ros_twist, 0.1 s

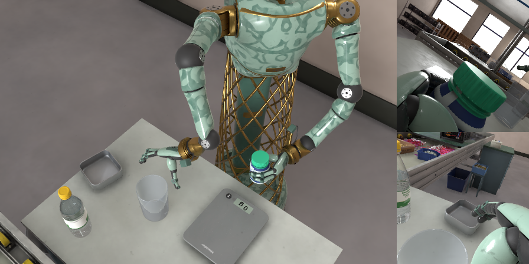R 408 -381 163, 37 -38 -85, -72 -69 0, 81, tips 13 -28 92, 18 106 93, 4 107 94. L 344 -94 72, -17 -98 -13, -98 17 -4, 37, tips 14 -16 103, 18 -68 104, 3 -64 104. Camera 1086 -331 1182, -63 6 -78, 10 99 -1

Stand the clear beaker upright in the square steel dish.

right_twist: {linear: {x: 0.045, y: -0.051, z: -0.097}, angular: {x: 0.00, y: 0.00, z: 0.00}}
right_gripper: {position: 0.081}
right_thumb: {thumb_x: 0.001, thumb_y: 0.017, thumb_z: 0.008}
right_index: {index_x: 0.000, index_y: 0.000, index_z: 0.000}
right_middle: {middle_x: -0.003, middle_y: -0.013, middle_z: 0.017}
left_twist: {linear: {x: 0.000, y: 0.000, z: 0.000}, angular: {x: 0.00, y: 0.00, z: 0.00}}
left_gripper: {position: 0.023}
left_thumb: {thumb_x: 0.000, thumb_y: 0.000, thumb_z: 0.000}
left_index: {index_x: 0.000, index_y: 0.000, index_z: 0.000}
left_middle: {middle_x: 0.000, middle_y: 0.000, middle_z: 0.000}
